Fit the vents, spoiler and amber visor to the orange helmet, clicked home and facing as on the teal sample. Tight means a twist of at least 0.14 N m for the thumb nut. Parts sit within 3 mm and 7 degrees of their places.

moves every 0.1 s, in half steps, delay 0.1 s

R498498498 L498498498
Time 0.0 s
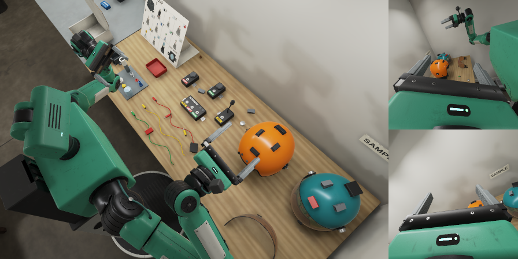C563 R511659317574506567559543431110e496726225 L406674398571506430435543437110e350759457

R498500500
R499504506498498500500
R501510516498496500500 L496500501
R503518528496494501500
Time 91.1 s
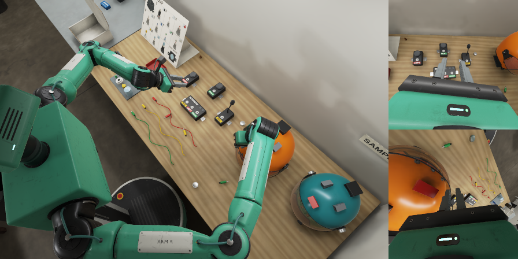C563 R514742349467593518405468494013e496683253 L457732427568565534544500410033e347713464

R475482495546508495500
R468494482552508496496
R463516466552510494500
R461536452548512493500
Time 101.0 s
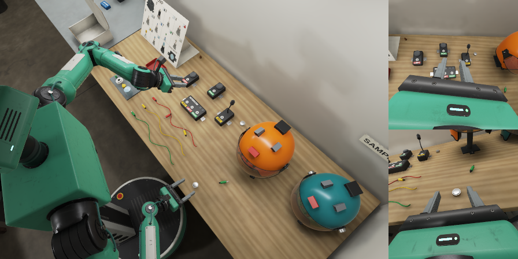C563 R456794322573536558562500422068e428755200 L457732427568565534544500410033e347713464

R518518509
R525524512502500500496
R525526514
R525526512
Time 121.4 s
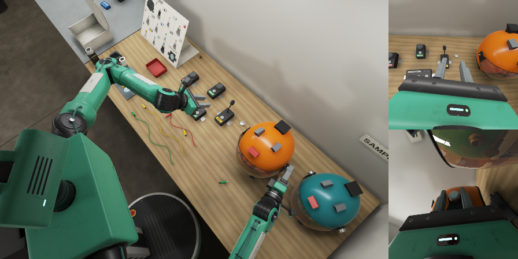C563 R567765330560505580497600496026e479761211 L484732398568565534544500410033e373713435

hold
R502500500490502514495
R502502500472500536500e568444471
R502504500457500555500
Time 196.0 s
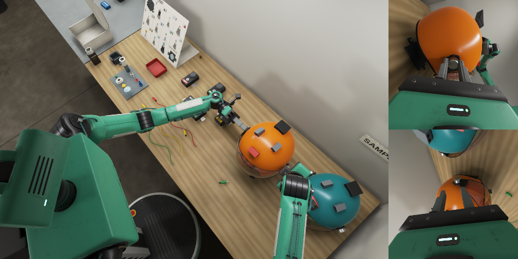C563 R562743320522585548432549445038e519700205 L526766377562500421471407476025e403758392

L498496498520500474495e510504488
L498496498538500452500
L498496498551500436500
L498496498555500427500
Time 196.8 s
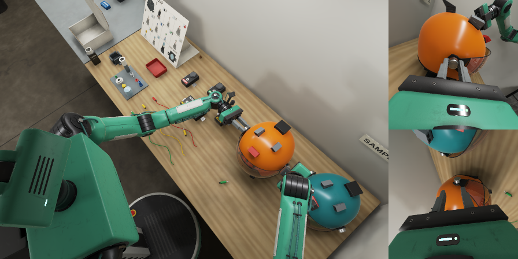C563 R562743320522585548432549445038e519700205 L526766377562501422425474440025e404760388

L498496498559500424500e515502483
L496496499561500422500
L496496499561502422500
L495496497559502424500
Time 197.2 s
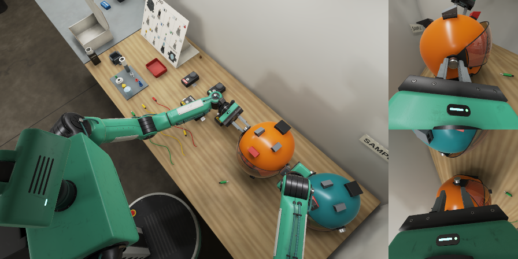C563 R562743320522585548432549445038e519700205 L527766377562500422430544444025e405761385

L495496497554500431500
L495496497546502441500
L495496497528502464500
L495496497512500486500
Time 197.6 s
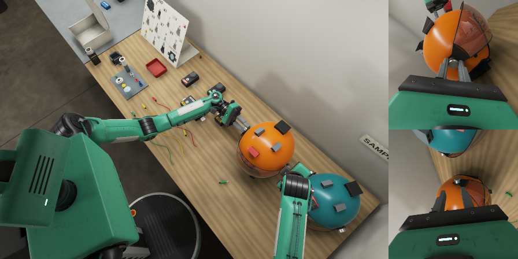C563 R562743320522585548432549445038e519700205 L527766377562500422464589472025e406762383

hold
hold
L495496497498502500514
hold
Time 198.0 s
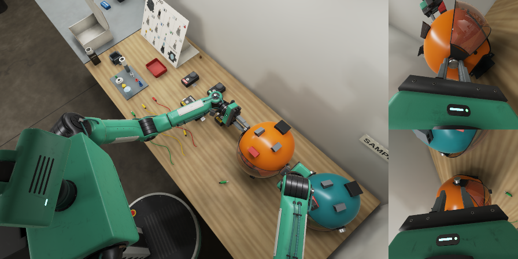C563 R562743320522585548432549445038e519700205 L527766377562500422470592476025e406762383

hold
hold
L498500500497500505500
L496500503480500526500
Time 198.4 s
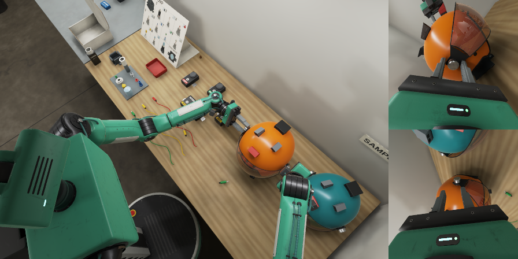C563 R561743319523584549432549445038e519700205 L526765377562500421470592476039e406762383

L495498505462500548500e503498504
L494498503449500564500
L496498501444500571500
L498498500441500574500
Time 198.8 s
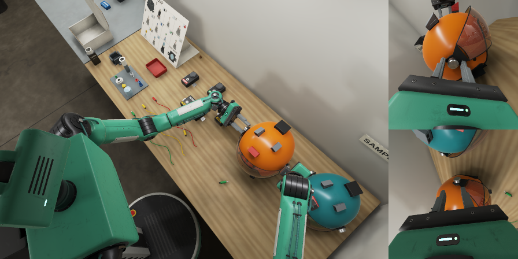C563 R562743320522585548432549445038e519700205 L526766378562500421444570456039e406762384

L498498500439500576500
L498498500439500576500
L498496498441500576500e501494508
L496498499441500576500
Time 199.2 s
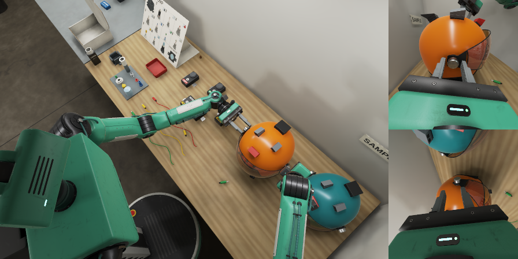C563 R562743320522585548432549445038e519700205 L526765378562500421422507438039e405761387

L496498499439500576500
L498498498439500576500
L502498498441500574500
L500498498446500569500
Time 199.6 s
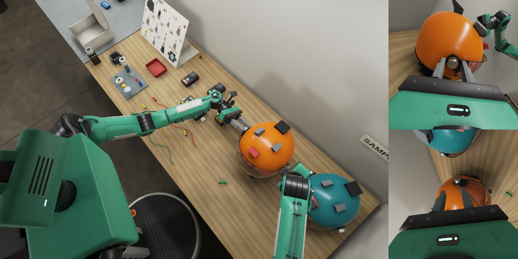C563 R562743320522585548432549445038e519700205 L526765378562500421437440451039e404760389

L498498498454500559483
L498498498472500536500
hold
hold
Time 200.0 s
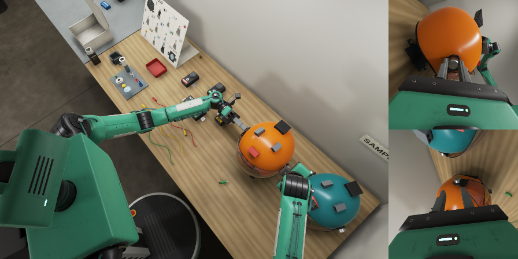C563 R562743320522585548432549445038e519700205 L526766377562500422470408476026e403758392

L498496498503500495500
L498496498520500476496
L498496498538500452500e511504484
L498496498551500436500
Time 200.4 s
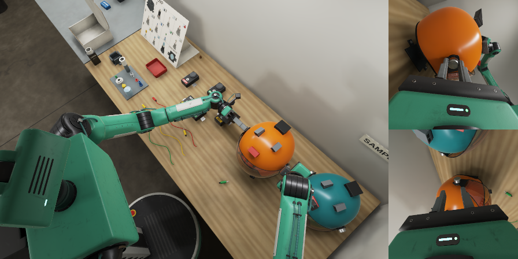C563 R562743320522585548432549445038e519700205 L526766377562500422464411471025e403759391

L498496498557500426500
L498496498559500424500
L498496498559500424500
L498496498561500422500
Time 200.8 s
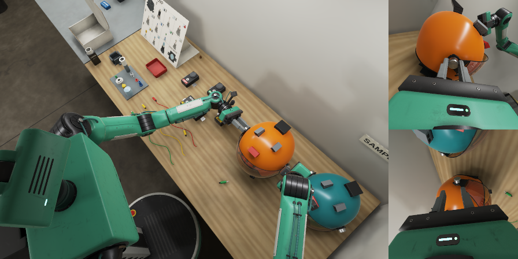C563 R562743320522585548432549445038e519700205 L526766377562500422429457444025e404760388

L498496498561500422500
L498496498561502424500
L498496498559502424500
L497496496559500422500e515504483
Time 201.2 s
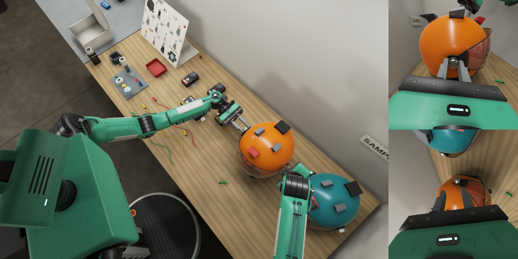C563 R562743320522585548432549445038e519700205 L527766377562501422425527440025e405761386

L497496496559500424500
L495496497554502429500
L495496497548502440500
L495496497528502464500
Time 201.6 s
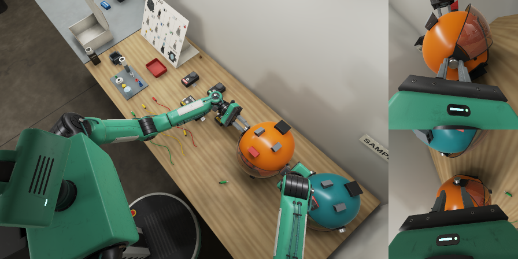C563 R562743320522585548432549445038e519700205 L527766377562500422456582465025e406762383

L495496497510502486500
hold
hold
L495498497500500500514
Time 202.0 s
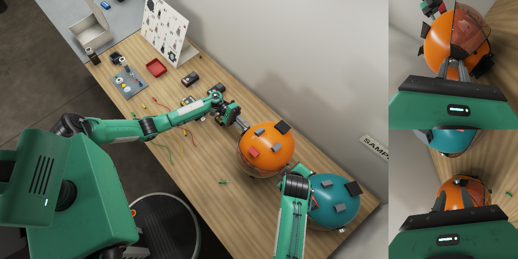C563 R562743320522585548432549445038e519700205 L527766377562500422470592476025e406762383

hold
L495498497498502500500
L498498500
L500498500497500505500
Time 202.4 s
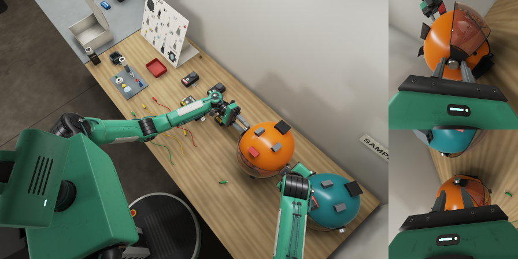C563 R561743319523584548432549445038e519700205 L526765377562500422470592476039e406762383

L496498503480500526500
L493498503462500548500
L494498503449500564500e503496506
L496498501442500572500
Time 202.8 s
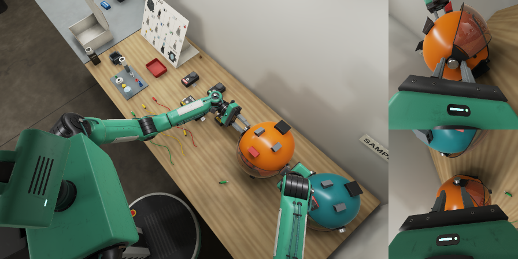C563 R562743320522585548432549445038e519700205 L526765377562500421454581464039e405762384

L498498500441500576500
L498498500441500576500
L498496500439500576500
L498498498439500576500
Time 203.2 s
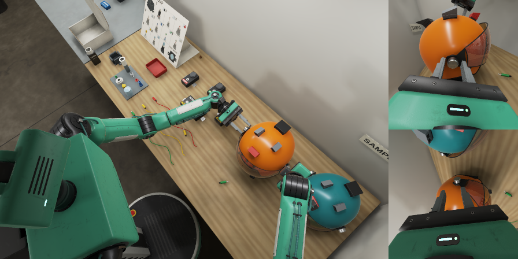C563 R562743319522585548432549445038e519700205 L526765378562500421424525440039e405761386

L498498500439500576500e501494508
L498498500439500576500
L498498498441500576500
L499498496443500576500
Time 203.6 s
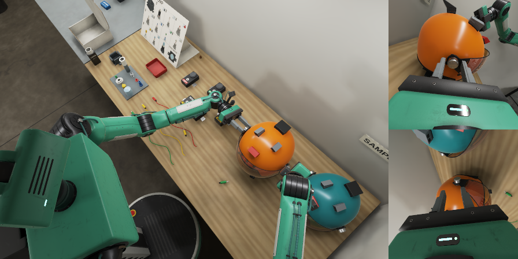C563 R562743320522585548432549445038e519700205 L526765378562500421430455445039e404760388

L499498496446500569500
L498498498452498560483
L498498498472498536500
L498498498490500512500
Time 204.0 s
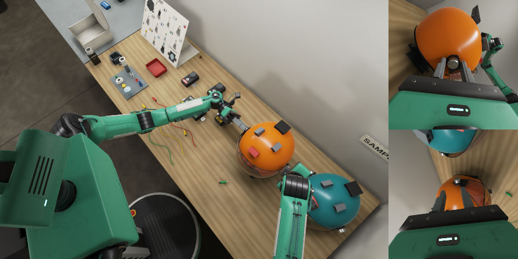C563 R562743320522585548432549445038e519700205 L526766377562500422466410472026e403759391

hold
L498498498503500495495
L498498498520500476500
L498498498538500452500e513504483
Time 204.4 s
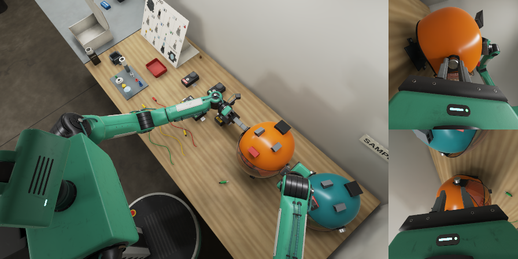C563 R562743320522585548432549445038e519700205 L526766377562500422470408476025e403759392

L498496498551500436500
L498496498557500426500
L498496498561500424500
L498496498561500424500
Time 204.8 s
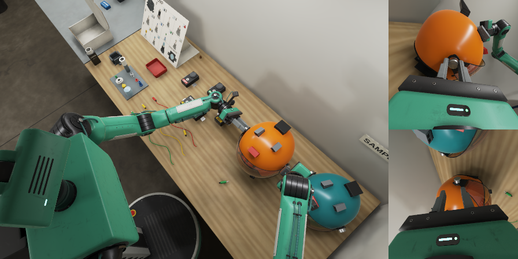C563 R562743320522585548432549445038e519700205 L526766377562500422436442449025e404760389

L498496498559502424500
L498496498559502424500
L498496498561500422500
L498496498561500422500
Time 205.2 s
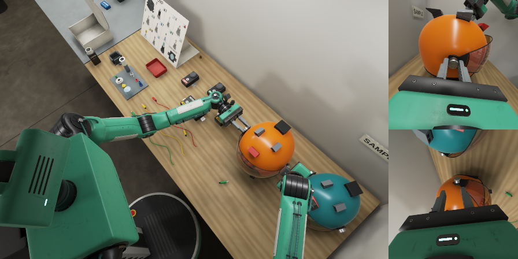C563 R562743320522585548432549445038e519700205 L527766377562500422422509438025e405761386

L497496496561502424500e515502485
L495496497559502424500
L495496497554502431500
L495496497548502440500
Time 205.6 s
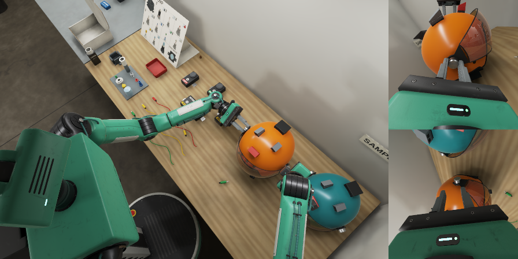C563 R562744320522585548432549445038e519700205 L527766377562500422446572457025e406762383

L495496497528502464500
L495498497510502486500
hold
hold
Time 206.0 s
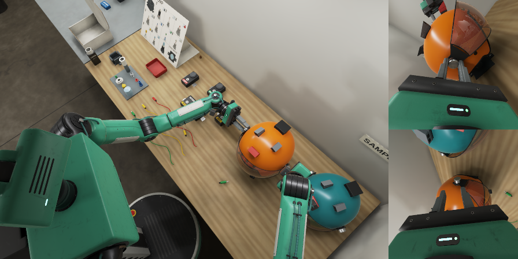C563 R562743320522585548432549445038e519700205 L527766377562500422470592476025e406762383

L495498497500502500514
hold
hold
L498498500
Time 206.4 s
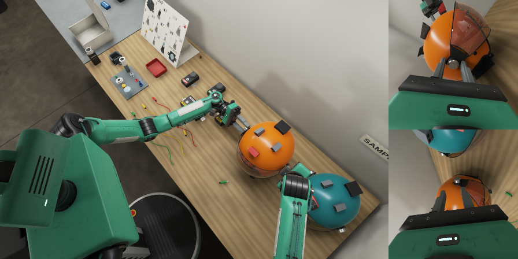C563 R562743319523585548432549445038e519700205 L526765377562500421470592476039e406762383

L498498500497500505500
L496498503480500524500
L494498503464500545500
L494498503451500562500
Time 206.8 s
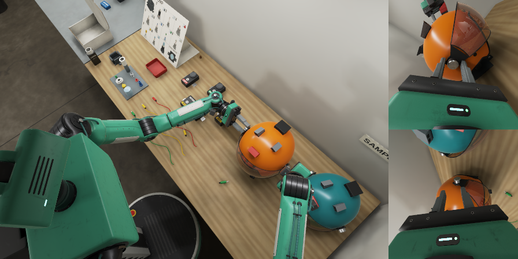C563 R562743320522585548432549445038e519700205 L526766377562500421463588471039e406762383

L496498501446500569500e503496506
L498498500442500572500
L498496498443500574500
L498498498443500574500
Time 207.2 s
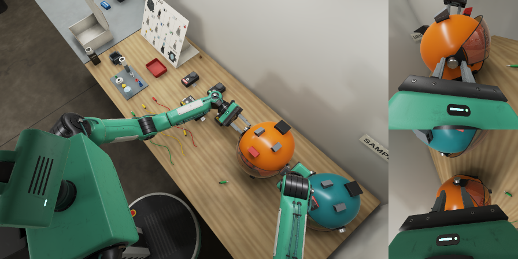C563 R562743320522585548432549445038e519700205 L526766377562500421430545445039e405762385

L500498498444500571500
L500498498447500567500
L500498498456500557483
L498498498474498533500
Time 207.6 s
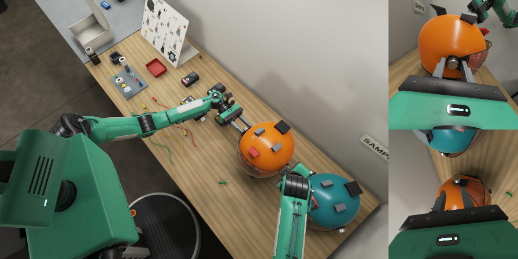C563 R562743320522585548432549445038e519700205 L526765377562500421423480440039e404760388

L498498500490498512500
hold
L496496499503500495500
L496496499520500474496
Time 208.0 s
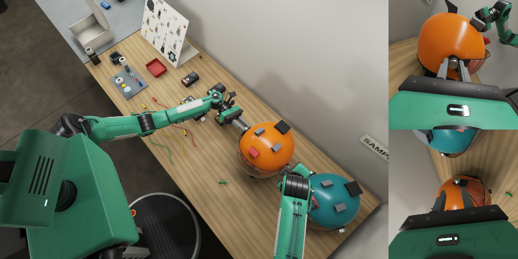C563 R562743319522585548432549445038e519700205 L527766377562500422428461443025e404760388

L496496499538500450500e512502486
L496496499548500440500
L496496499546500443500
R496498499 L496496499530500462500
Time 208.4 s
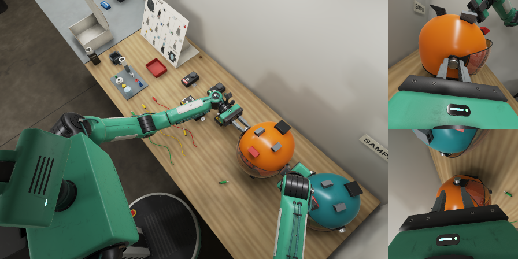C563 R562743320522585548432549445038e519700205 L527766377562500422422497438025e405761386

hold
hold
hold
L496496499511502484500
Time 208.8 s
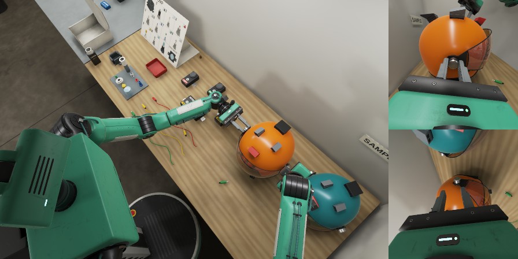C563 R562743319522585548432549445038e519700205 L527766377562500422423517439025e405761386

L496496499524502467500
L496496499534500455500
L496496499538500452500
L496496499536502455500
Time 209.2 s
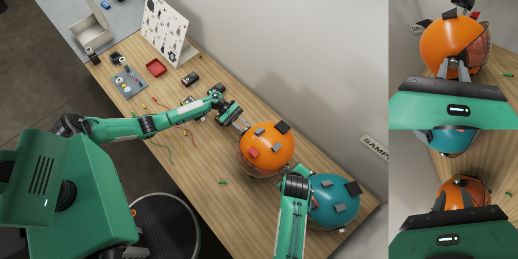C563 R562744319522585548432549445038e519700205 L527766377562500422429541443025e405761385

L496498499529502460500
L496498499518500474500
L496498499508500490500
hold
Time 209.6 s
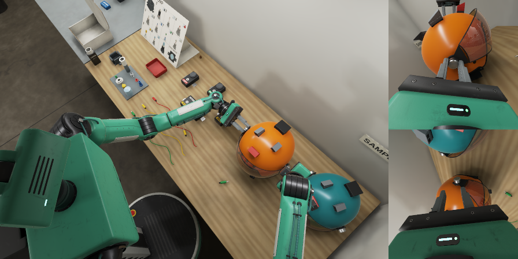C563 R562743319522585548432549445038e519700205 L527766377562500422443568455025e406761384

hold
L496498499510502488500
L496498499520502476500e511500492
L496498499523500471500
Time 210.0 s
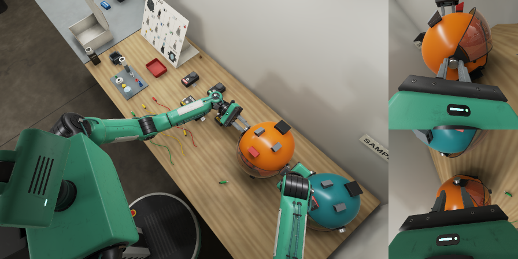C563 R562743319522585548432549445038e519700205 L527766377562500422446572457025e406761384

L496498499521500472505
L496498499515500481500
hold
hold
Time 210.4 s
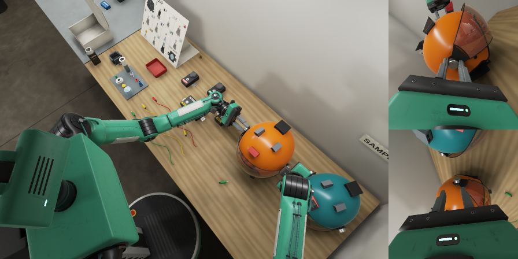C563 R561743319522585548432549445038e519700205 L527765377562499422459585467026e406762383

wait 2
L498498498502502498512
hold
L498498500
hold
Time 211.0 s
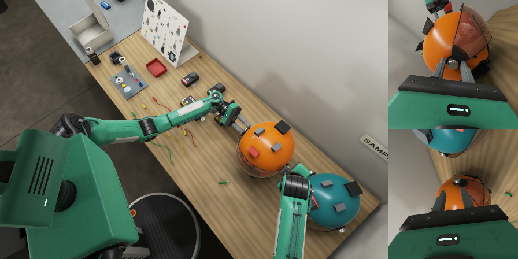C563 R562743319522585548432549445038e519700205 L526766377562499421459586468038e407762383

L494496503
L488494510
L480490522500500502500
L470482534497500505500
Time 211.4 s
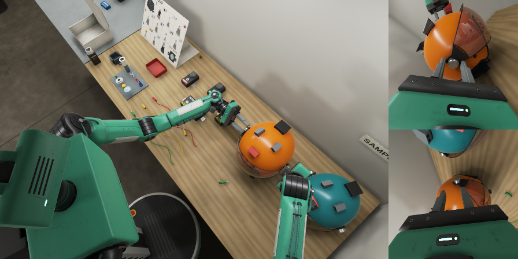C563 R562743319522585548432549445038e519700205 L525765379562500421460586468038e406762383

L460474548494500509500
L452470558488500514500
L447466563487500517500
L447464563485500517500
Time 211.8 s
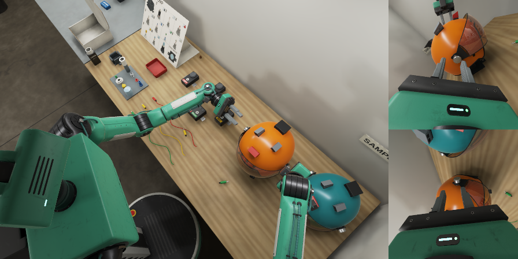C563 R561743320522585548432549445038e519700205 L517760389562500421453580463038e400761389

L447460563485500519500
L447462563485500519500
L453466555487500517500
L463474543488500512500e487488519
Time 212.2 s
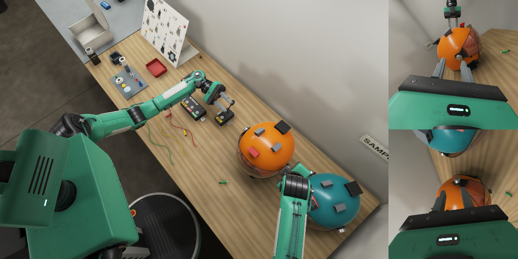C563 R561743320522585548432549445038e519700205 L506752403562500422442568455038e392758398

L477484527493500507500
L490494510
L496496501
hold
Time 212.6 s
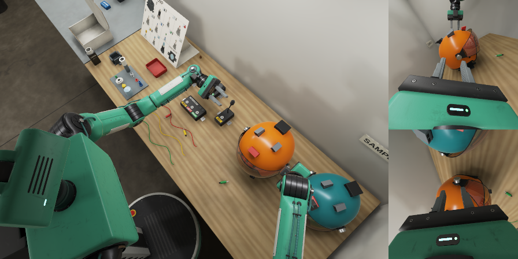C563 R561743320522585548432549445038e519700205 L502750408562500421439563452038e389757401

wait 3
L500500498
hold
L500498498
hold
